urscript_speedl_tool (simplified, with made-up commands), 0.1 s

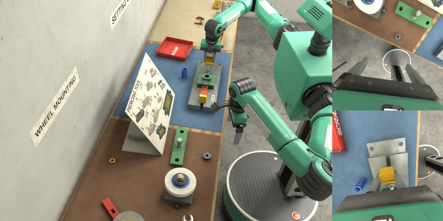R 245 1076 1489, 0 100 1, 98 0 -18, 36. L 262 930 829, 0 100 0, -5 0 100, 110. Base. Camera 2056, 0 71 71, 100 0 0

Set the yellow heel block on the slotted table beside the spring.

right: speedl(in_tool([0.006, 0.006, -0.002, 0.00, 0.00, 0.00]), a=5)
right: rq_move(195)
left: speedl(in_tool([0.000, 0.000, 0.000, 0.00, 0.00, 0.00]), a=5)
left: rq_move(0)
set_base([0.000, 0.000, 0.00])
